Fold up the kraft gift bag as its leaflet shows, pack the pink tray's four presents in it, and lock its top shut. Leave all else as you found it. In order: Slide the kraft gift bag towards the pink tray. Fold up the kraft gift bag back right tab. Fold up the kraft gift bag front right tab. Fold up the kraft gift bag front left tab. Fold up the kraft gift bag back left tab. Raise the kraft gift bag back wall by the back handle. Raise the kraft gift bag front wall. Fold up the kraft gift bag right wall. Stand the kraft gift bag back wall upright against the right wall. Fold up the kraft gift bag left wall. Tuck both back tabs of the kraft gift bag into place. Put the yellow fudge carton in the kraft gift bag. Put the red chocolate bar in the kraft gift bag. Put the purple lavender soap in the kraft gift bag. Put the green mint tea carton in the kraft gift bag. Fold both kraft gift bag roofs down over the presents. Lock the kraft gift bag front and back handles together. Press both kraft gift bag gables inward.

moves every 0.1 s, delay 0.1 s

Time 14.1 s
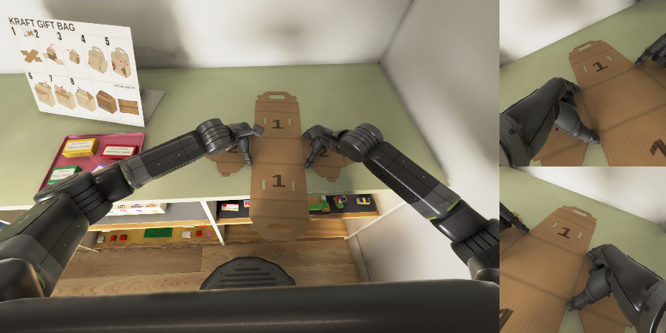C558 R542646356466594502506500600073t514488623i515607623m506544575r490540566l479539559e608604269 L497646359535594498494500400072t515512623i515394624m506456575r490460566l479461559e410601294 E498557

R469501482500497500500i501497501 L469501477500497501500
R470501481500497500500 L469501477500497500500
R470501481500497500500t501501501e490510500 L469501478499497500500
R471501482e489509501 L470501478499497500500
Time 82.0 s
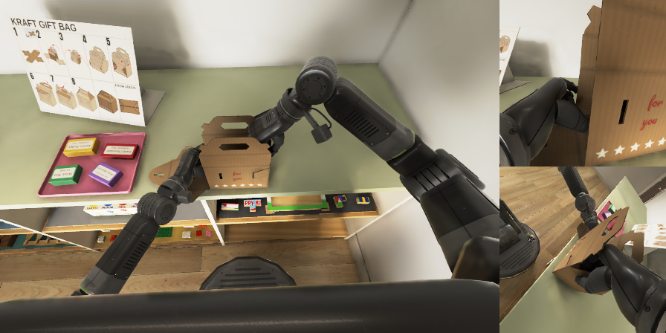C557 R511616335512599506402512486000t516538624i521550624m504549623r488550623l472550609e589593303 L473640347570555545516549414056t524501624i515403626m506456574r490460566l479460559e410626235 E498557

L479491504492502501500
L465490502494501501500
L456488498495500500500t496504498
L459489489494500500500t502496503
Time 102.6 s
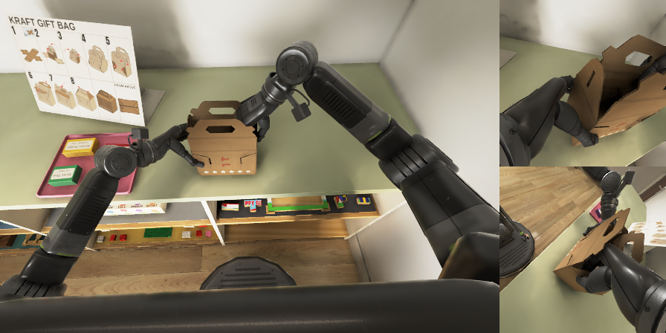C558 R503616345512599505402513485000t514540624i517551625m504550623r488549622l470550609e580590308 L465628348582557502503500400096t514511621i521385616m504387618r488386617l472388597e397617251 E498557

hold
Rl499500500
hold
Rt501520492i503487494m500496498 Lt502475503i499518506m499507502
Rt500507498i501496499m500499500l501500500 Lt502480503i499515506m499506502
Rt500499500i499500500m500501500l501501500 Lt502484503i499514506m499505502
Ri498501500r500502500l501502500 Lt502486503m499504501
Rt500499500i499502500m500502500r500503500 Lt502487503i500513505m499503501
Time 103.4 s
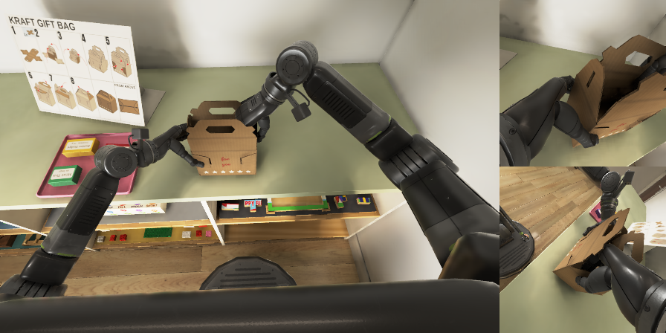C558 R503616345512599505402512485000t515537624i517552625m504551623r488549622l470551609e580590308 L465628348582557503503500400096t515512621i521384617m504388619r488386617l472388597e397617251 E498557

Rt500499500i499503500m500503500r500504500l500503500 Lt502488503m499502501
Rt500495499i499507499m500507500r500504499l501507500 Lt502489503i500512505
Rt500488499i501513500m500513501r499516500l502515500 Lt502490503m500502501
Rt500488500i503514501m500514502r499522499l502516500 Li500513505m500505502l500501501
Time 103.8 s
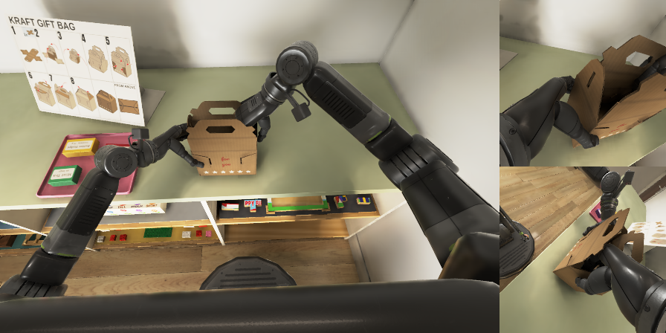C558 R503616345512599505402512485007t515534624i516557624m504556623r488554621l470556609e580590308 L465628348582557503503500400096t514513621i521385617m503388619r488386617l472388597e397617251 E498557

Rm500510502r500521499l502513500 Lt502486503i500514506m500506503r500503502l500504502
Rt500497501i503504501m500505501r501513498l502508500
Ri502501500l503508500 Ll500502501
Rm500501500r501499500l504506500
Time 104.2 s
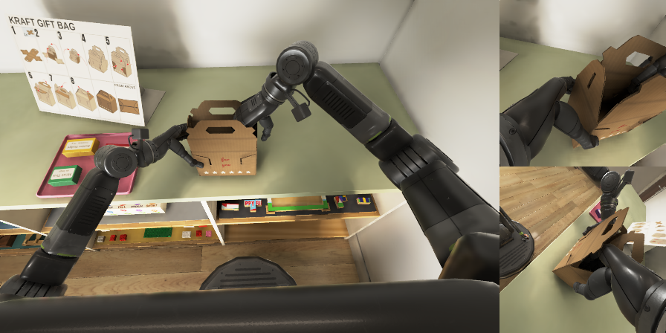C558 R503616345512599505402512485030t515524625i520569626m504568625r488577620l471572609e580590308 L465628349582557503504501400096t514514620i521385618m504389621r488388619l472392599e397617251 E498557

Rr500494502l504505499
Rr499496502
Rr499494501l504503499
R500499500r499495500l504502500
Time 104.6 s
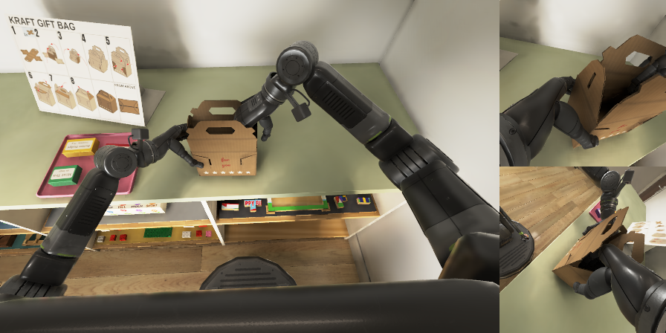C558 R503616345512599505402512485030t515524625i521569626m504569625r488573622l472574609e580590308 L465628348582557503503501400096t514513620i521385618m504389621r488389619l472392599e397617251 E498557

R500495504r500495500
R500490509r500496500l504501500
R500486512
R500483513l504501500
